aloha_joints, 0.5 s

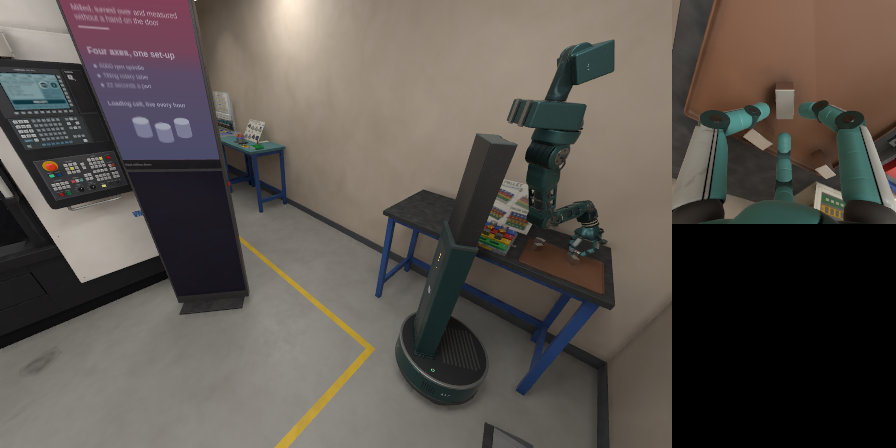R joints -30 23 79 -33 -79 -124, 515 181 70, 0 0 -100, -89 45 0, 41, tips 0 -29 152, 25 14 153, -25 14 153. Torso joints 824. Base. Camera -509 -1096 775, -17 85 -50, 97 22 4
[-0.522, 0.402, 1.385, -0.580, -1.387, -2.166, 0.28, 0.000, -0.029, 0.152, 0.025, 0.014, 0.153, -0.025, 0.014, 0.153, 0.824, 0.000, 0.000, 0.000]

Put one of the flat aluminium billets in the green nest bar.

[-0.521, 0.397, 1.340, -0.586, -1.344, -2.139, 0.27, 0.000, -0.029, 0.153, 0.025, 0.014, 0.153, -0.025, 0.015, 0.153, 0.824, 0.000, 0.000, 0.000]
